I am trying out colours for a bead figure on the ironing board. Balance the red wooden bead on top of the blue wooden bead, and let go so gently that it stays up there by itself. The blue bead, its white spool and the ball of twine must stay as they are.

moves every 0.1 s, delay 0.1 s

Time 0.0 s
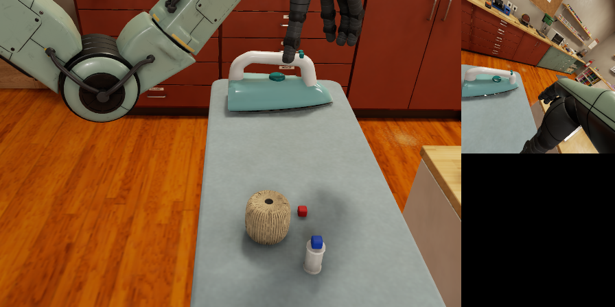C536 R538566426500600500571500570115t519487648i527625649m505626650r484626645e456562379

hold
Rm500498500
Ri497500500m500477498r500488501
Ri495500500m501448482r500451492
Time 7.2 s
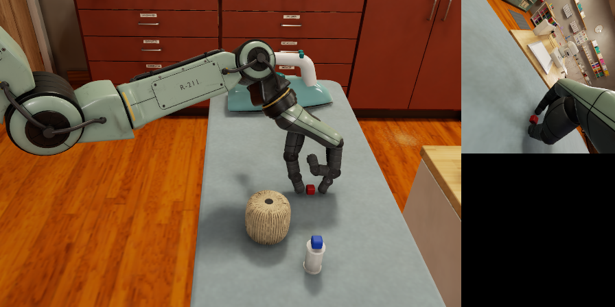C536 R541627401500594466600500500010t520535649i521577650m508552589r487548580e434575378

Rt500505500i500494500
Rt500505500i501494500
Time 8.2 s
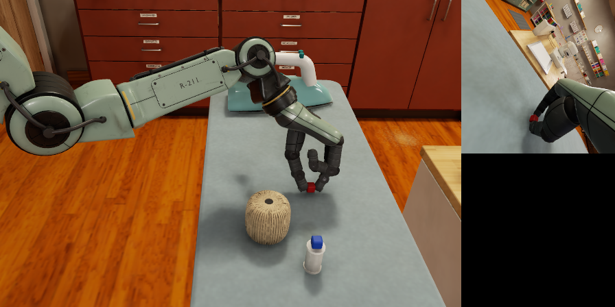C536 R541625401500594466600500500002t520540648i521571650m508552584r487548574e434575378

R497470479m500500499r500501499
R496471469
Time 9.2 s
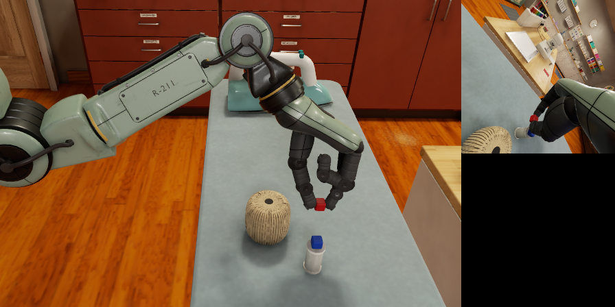C536 R536605365499594466600500496003t519540649i521571651m508554579r486550570e427580365

R498505483
R498506490t501506499i501494498
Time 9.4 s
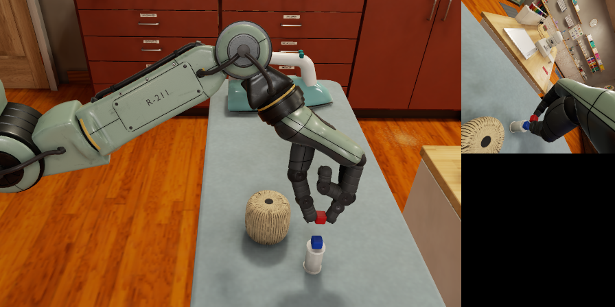C536 R535606359499594466600500496003t519540648i521571651m508554578r486550569e426580363

R499505496t501505499i501495498m500500501
Rt501504499i500496499m500499502r500500502
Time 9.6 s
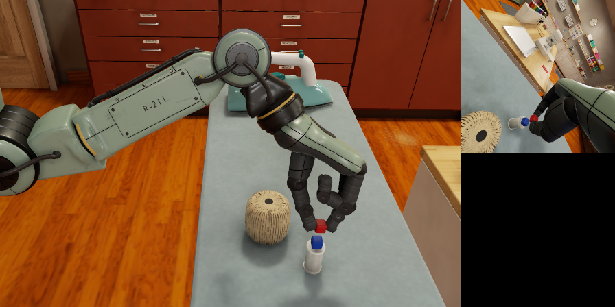C536 R535607356499594466600500496003t519540649i521571650m508554578r486550569e425581362

R500500500500501500500t501505499m500499503
R500500500r500500503
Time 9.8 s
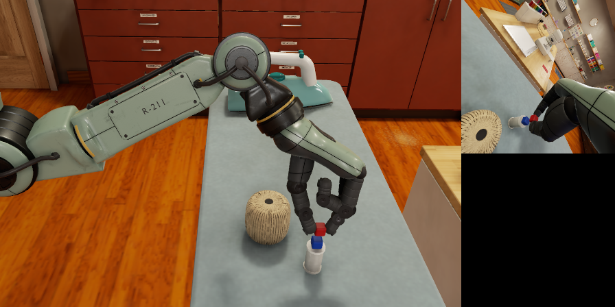C536 R535608356499594466600500496003t520540649i521571650m508553579r486550570e425581362

hold
R500501500
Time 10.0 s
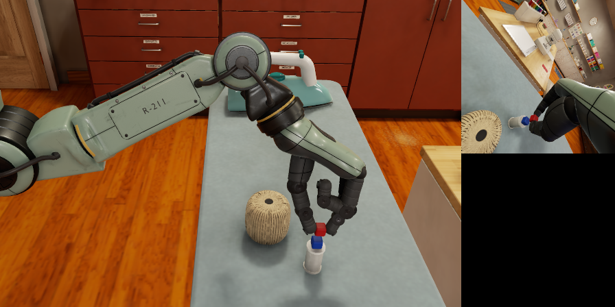C536 R535608356498594466600500495002t520540649i521572651m508553581r486550572e425581362

R499504500
R499506500
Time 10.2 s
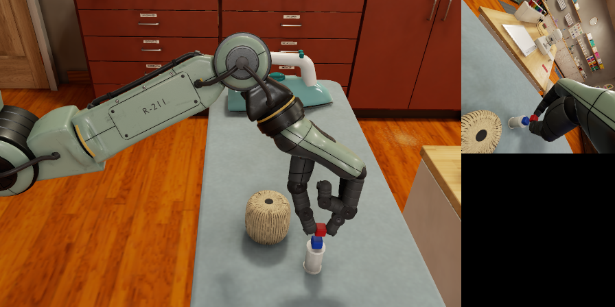C536 R535608356498594466600500495002t520540649i521572651m508553581r486550573e425581362

R499506500
R499504500
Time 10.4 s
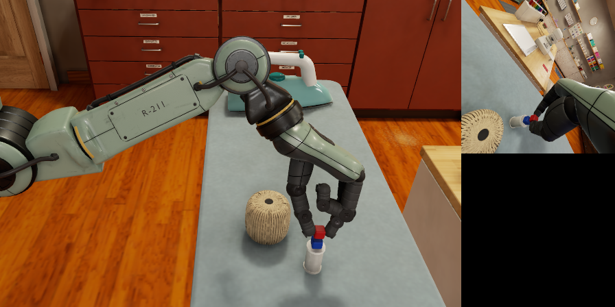C536 R535609356498594466600500495002t520540649i521572651m508553581r486550573e424581362

R500502500
R500501500
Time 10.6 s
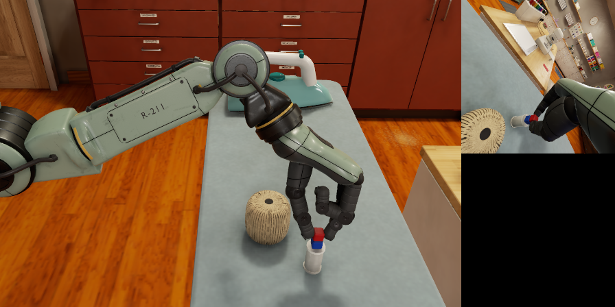C536 R534610356498594466600500495002t520540649i521572651m508553581r486550573e424581362

hold
hold
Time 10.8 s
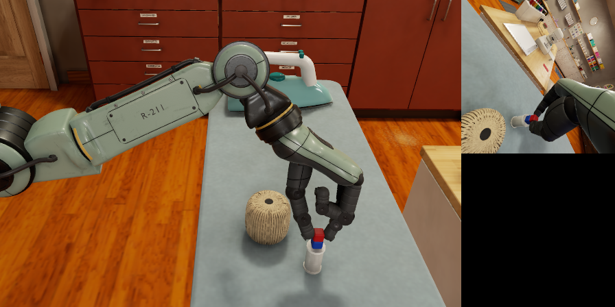C536 R534611356498594466600500495002t520540649i521572651m508553581r486550573e424581362

hold
Rt500502499i500497499
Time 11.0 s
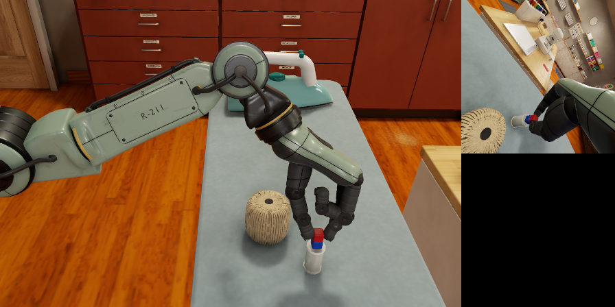C536 R534611356498594466600500495002t520540649i521572651m508553581r486550573e424581362

Rt500501500i500499500
Rt500499500i500501500
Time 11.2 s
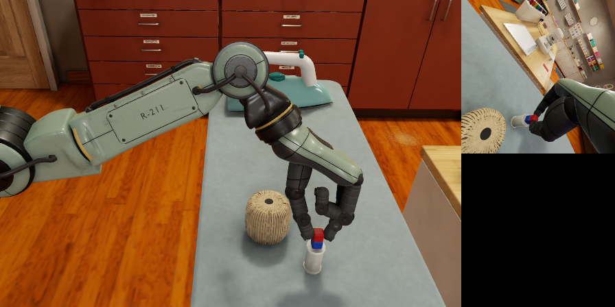C536 R534611356498594466600500495003t520540649i521572651m508553581r486550573e424581362

Ri500501500
Rt500499500i500501500
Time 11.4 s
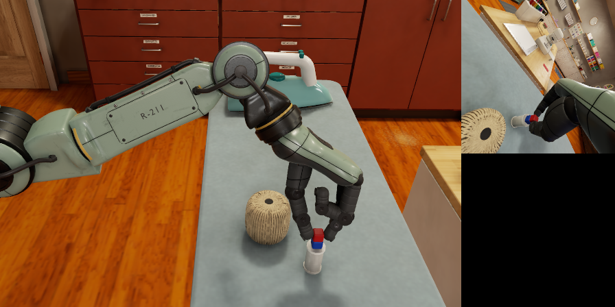C536 R534611356498594466600500495004t520539649i521572651m508553581r486550573e424581362

Rt500499500i499502500
Rt500495500i499505500
Rt500492500i499508500m500500503r500499503
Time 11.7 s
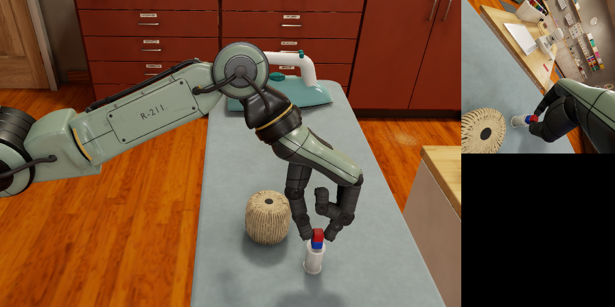C536 R534611356498594466600500495005t519538649i521573651m508553581r486550573e424581362

Rt500492500i499508499m500501504r500498505
Rt500496500m500501504r500499505
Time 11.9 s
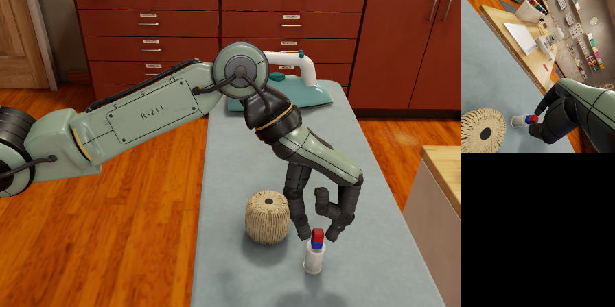C536 R534611356498594466600500495011t519534649i520577651m508553582r486550573e424581362

Rm500500503r500499504
Rm500500503r500500502
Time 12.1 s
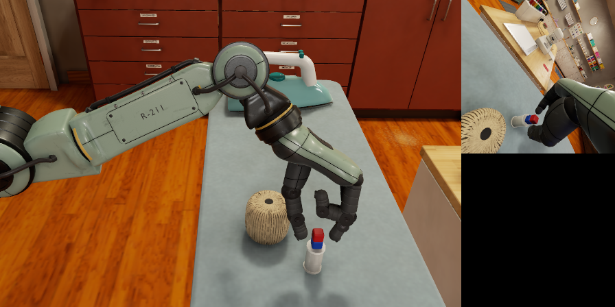C536 R534611356498594466600500495018t519530649i520581650m508553585r487549577e424581362

R500497500
R500492500m500500502
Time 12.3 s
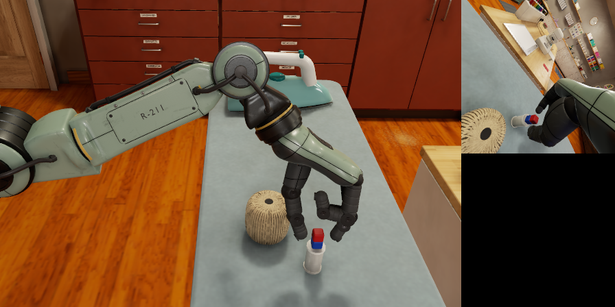C536 R534611356498594466600500495018t519530649i520582650m508553587r487548579e424581362

R500484500
R499474500
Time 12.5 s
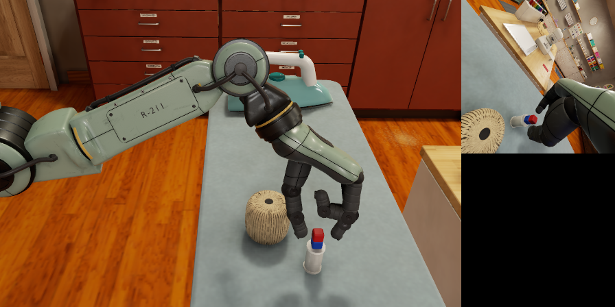C536 R534609356498594466600500495019t519530649i520583650m508553588r487548579e424581362

R496465501m500499501
R493457501
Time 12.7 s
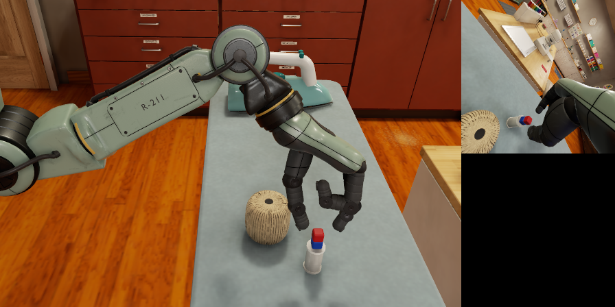C536 R534604356499594466600500495018t519530649i520583650m508553589r487548579e426580362

R491456501
R488460500
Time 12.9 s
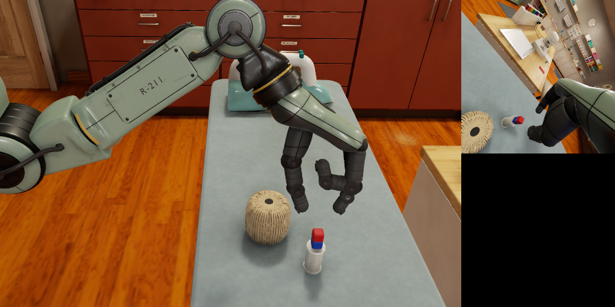C536 R533594356499594466600499495018t519530649i520583650m508552589r487548579e428580363

R488467500
R490476501
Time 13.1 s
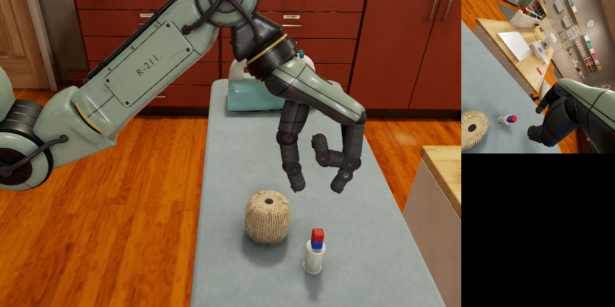C536 R530585356499594466600499495018t519530649i520583650m508552589r487548579e430579363

R493486501
R496494500
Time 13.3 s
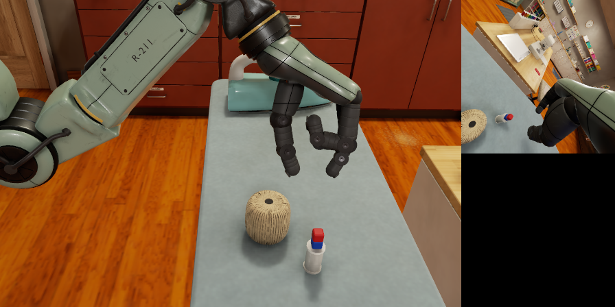C536 R528580356499594466600499495018t519530649i520583650m508552589r487548579e432578363

hold
hold
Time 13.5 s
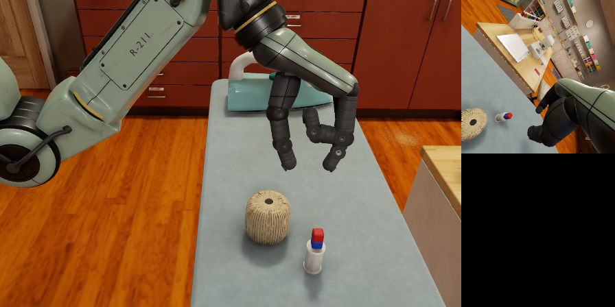C536 R527578356499594466600500495018t519530649i520583650m508552589r487548579e432578364

hold
hold
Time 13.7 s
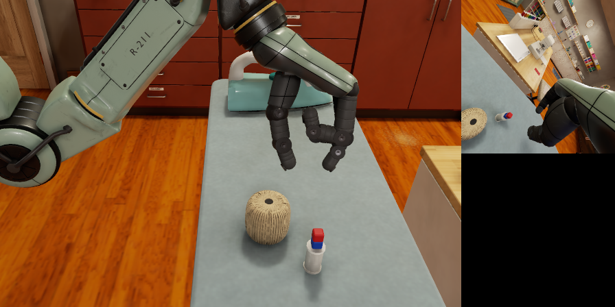C536 R527578356498594466600500495018t519530649i520583650m508552589r487548579e432578364

hold
hold
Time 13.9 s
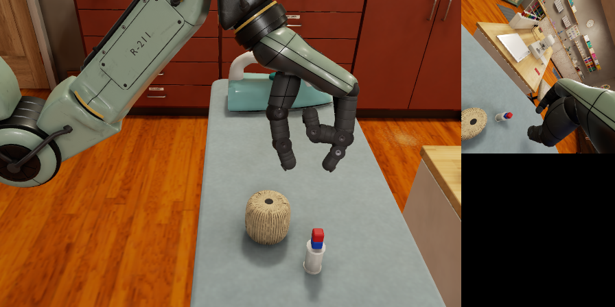C536 R527578356498594466600500495018t519530649i520583650m508552589r487548579e432578364

hold
hold
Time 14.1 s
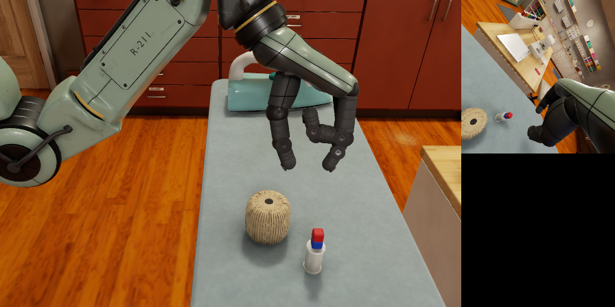C536 R527578356498594466600500495018t519530649i520583650m508552589r487548579e432578364

hold
hold
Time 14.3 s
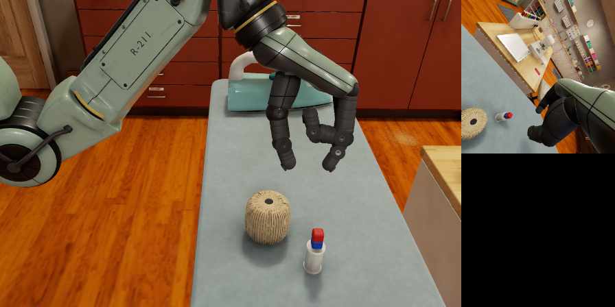C536 R527578356498594466600500495018t519530649i520583650m508552589r487548579e432578364

done
